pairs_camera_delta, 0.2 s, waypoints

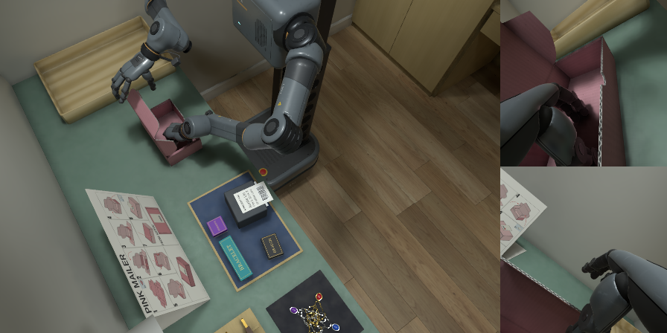R -377 -246 1258, -21 57 80, -79 38 -47, 96, tips 17 -13 122, 29 105 124, 6 107 125, -18 107 121. L -265 -99 1464, 0 45 89, 91 38 -19, 54, tips 17 -12 123, 27 -83 125, 6 -83 124, -13 -40 66. Base. Camera 2063, -1 -45 -90

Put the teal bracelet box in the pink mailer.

R: position x=-1 y=+0 z=+1 thumb thumb_x=+0 thumb_y=+0 thumb_z=+0 index index_x=+0 index_y=+1 index_z=+0 middle middle_x=+0 middle_y=-1 middle_z=+0 ring ring_x=+0 ring_y=+2 ring_z=+0 | L: position x=+1 y=+2 z=+2 rotation rx=+0.5 ry=-0.2 rz=-0.1 grip=-1 thumb thumb_x=+0 thumb_y=+0 thumb_z=+0 index index_x=+0 index_y=+0 index_z=+0 middle middle_x=+0 middle_y=+1 middle_z=+0 ring ring_x=+0 ring_y=+0 ring_z=+0 | base forward=-1 left=+0 turn_left=+0.0
